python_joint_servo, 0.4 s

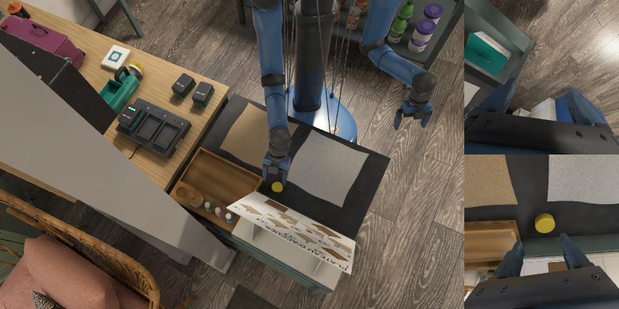R joints -1 14 99 -8 -91 20, 597 -242 933, 38 -14 -91, 37 93 1, 68. L joints 22 -8 125 6 -102 -20, 404 321 916, 26 0 -97, 0 100 0, 94. Torso joints 723. Base. Camera 1051 -235 2278, -39 -12 -91, 3 99 -14
right.servo_j([-0.012, 0.251, 1.728, -0.148, -1.585, 0.357])
right.gripper.move(0.068)
left.servo_j([0.376, -0.143, 2.177, 0.096, -1.787, -0.341])
left.gripper.move(0.094)
torso.move(0.723)
base.move(0.000, 0.000, 0.000)

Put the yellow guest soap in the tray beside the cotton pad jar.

right.servo_j([-0.038, 0.240, 1.688, -0.155, -1.538, 0.388])
left.servo_j([0.378, -0.143, 2.176, 0.098, -1.787, -0.342])
